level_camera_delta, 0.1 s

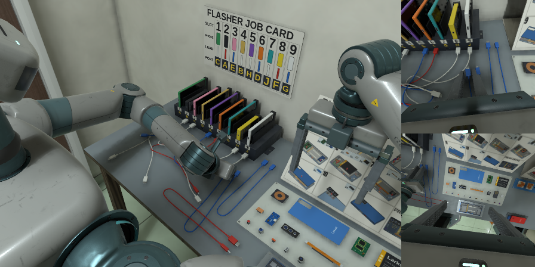R 254 468 410, 0 100 0, 77 0 -64, 128. L 81 735 693, 38 74 55, 83 0 -56, 24. Base. Camera 756, -1 64 77, 100 1 0

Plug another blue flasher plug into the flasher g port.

R500500500500500500500 L503503504 B500500500
